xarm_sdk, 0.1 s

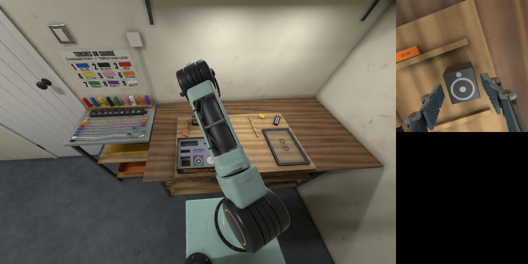R 648 99 82, -1 0 -100, 100 -8 -1, 67. Base. Camera -4 130 724, 62 -4 -78, -7 -100 0
arm.set_servo_cartesian([648.3, 99.1, 81.7, -179.7, 0.0, 85.4])
arm.set_gripper_position(411)
base.move(0.0, 0.0, 0.0)

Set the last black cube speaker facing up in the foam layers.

arm.set_servo_cartesian([648.3, 99.1, 76.7, -179.8, -0.1, 85.4])
base.move(-0.1, 0.0, 0.0)
